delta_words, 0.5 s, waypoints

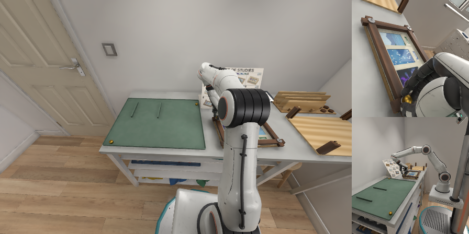R 276 542 550, 1 100 -1, 67 -1 -74, 10, tips 21 49 176, 34 80 178, 8 81 178, -15 61 80, -31 59 72. Base. Camera 609, 0 71 70, 100 0 0

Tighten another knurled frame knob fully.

R left 1 up 2 cw 1 close 10t502514496i498493497m500490495r501501499l501500500 B500500500
